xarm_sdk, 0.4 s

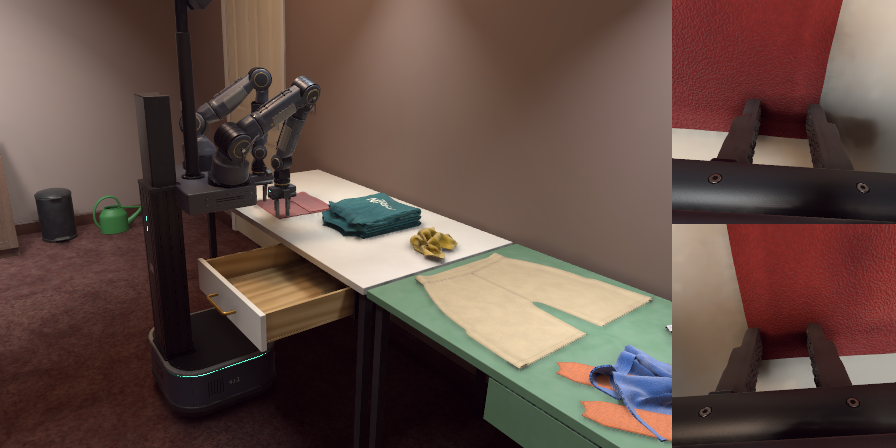R 308 -106 796, 0 -1 -100, 100 -3 0, 36. L 317 127 796, 0 1 -100, -100 4 0, 36. Base. Camera -679 -1948 1491, 53 78 -33, 83 -56 2
right.set_servo_cartesian([308.0, -106.1, 795.6, -179.9, 0.5, 88.2])
right.set_gripper_position(276)
left.set_servo_cartesian([317.3, 127.2, 795.7, -180.0, 0.5, -92.1])
left.set_gripper_position(278)
base.move(0.0, 0.0, 0.0)

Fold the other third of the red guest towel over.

right.set_servo_cartesian([311.9, -105.8, 795.2, -180.2, 0.1, 88.2])
right.set_gripper_position(186)
left.set_servo_cartesian([321.1, 127.5, 794.3, -180.1, 0.4, -92.1])
left.set_gripper_position(201)
